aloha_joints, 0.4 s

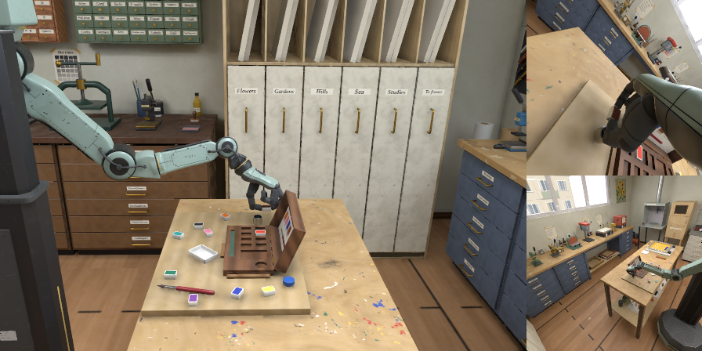R joints 77 36 65 -21 -63 16, 189 -732 64, -18 -6 -98, -5 -100 7, 14, tips 23 33 129, 24 79 131, 8 53 77, -14 51 69. Torso joints 714. Base. Camera -1185 -665 713, 94 -4 -35, -3 -100 1
[1.344, 0.620, 1.133, -0.359, -1.105, 0.275, 0.13, 0.023, 0.033, 0.129, 0.024, 0.079, 0.131, 0.008, 0.053, 0.077, -0.014, 0.051, 0.069, 0.714, 0.000, 0.000, 0.000]

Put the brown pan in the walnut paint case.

[1.341, 0.426, 1.477, -0.331, -1.247, 0.207, 0.00, 0.023, 0.035, 0.127, 0.024, 0.074, 0.129, 0.008, 0.054, 0.075, -0.014, 0.051, 0.068, 0.714, 0.000, 0.000, 0.000]
